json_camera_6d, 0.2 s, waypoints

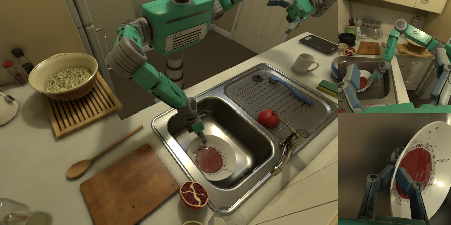R 175 141 868, 44 78 43, 24 36 -90, 6. L 400 -354 631, -91 35 -21, -39 -89 22, 116. Base. Camera 808, 1 -63 -78
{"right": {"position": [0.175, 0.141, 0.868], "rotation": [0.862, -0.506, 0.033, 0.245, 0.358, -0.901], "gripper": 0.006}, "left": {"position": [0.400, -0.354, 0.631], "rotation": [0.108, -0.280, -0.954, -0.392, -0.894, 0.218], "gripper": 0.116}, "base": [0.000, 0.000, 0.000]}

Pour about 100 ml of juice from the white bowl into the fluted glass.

{"right": {"position": [0.181, 0.138, 0.858], "rotation": [0.855, -0.516, 0.043, 0.221, 0.288, -0.932], "gripper": 0.000}, "left": {"position": [0.400, -0.354, 0.631], "rotation": [0.107, -0.281, -0.954, -0.393, -0.893, 0.219], "gripper": 0.116}, "base": [0.000, 0.000, 0.000]}
